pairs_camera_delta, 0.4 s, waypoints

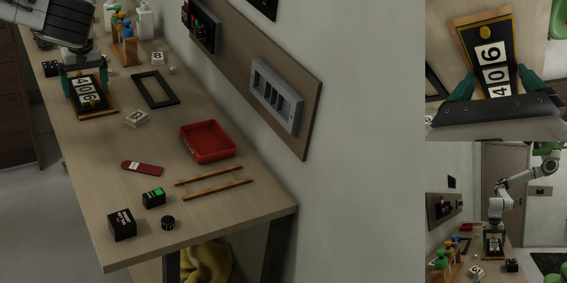R -349 -145 1358, -5 78 62, -91 21 -35, 94. Base. Camera 1590, 5 -78 -62

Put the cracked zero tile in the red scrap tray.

position x=+5 y=-11 z=-13 rotation rx=-0.4 ry=-1.0 rz=-1.1 grip=-24 | base forward=+0 left=+0 turn_left=+0.0
